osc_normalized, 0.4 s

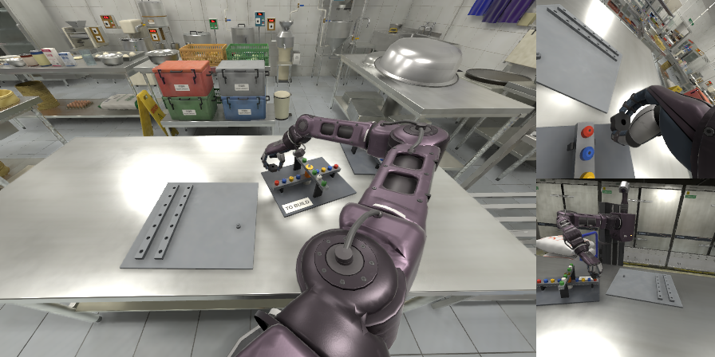R 399 -480 101, 4 1 -100, 93 37 4, 29, tips 13 18 105, 20 59 105, 6 60 105, -8 35 48, -18 35 43. Base. Head -52 44. Camera 100 -68 535, 44 -56 -70, -79 -61 0

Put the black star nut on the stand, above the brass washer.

[-0.401, -0.358, 0.128, -0.001, -0.006, 0.040, 0.64, 0.000, 0.000, 0.000, 0.000, 0.000, 0.000, 0.000, 0.000, 0.000, 0.000, 0.000, 0.000, 0.000, 0.000, 0.000, 0.000, 0.000, 0.000, 0.000, 0.000]
